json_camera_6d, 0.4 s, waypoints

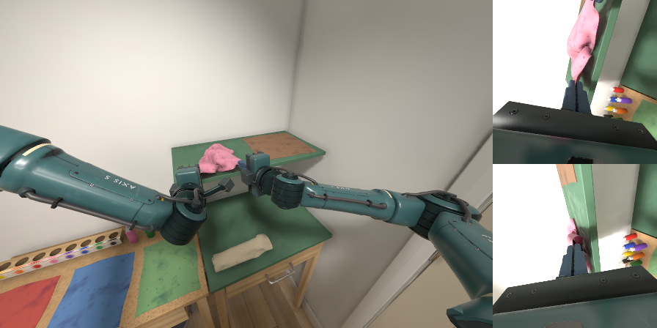R -13 1 525, -48 -27 84, 7 94 34, 2. L -146 30 477, -18 -32 93, 7 94 34, 2. Base. Head -12 30. Camera 1461, 0 -87 -50
{"right": {"position": [-0.013, 0.001, 0.525], "rotation": [0.876, -0.225, 0.427, 0.073, 0.937, 0.343], "gripper": 0.002}, "left": {"position": [-0.146, 0.030, 0.477], "rotation": [0.981, -0.128, 0.148, 0.071, 0.938, 0.340], "gripper": 0.002}, "base": [0.000, 0.000, 0.000], "head": [-0.209, 0.525]}

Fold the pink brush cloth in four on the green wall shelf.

{"right": {"position": [0.002, -0.030, 0.505], "rotation": [0.856, -0.230, 0.464, 0.085, 0.946, 0.312], "gripper": 0.000}, "left": {"position": [-0.156, 0.005, 0.448], "rotation": [0.984, -0.126, 0.123, 0.082, 0.947, 0.310], "gripper": 0.000}, "base": [0.000, 0.000, 0.000], "head": [-0.209, 0.526]}
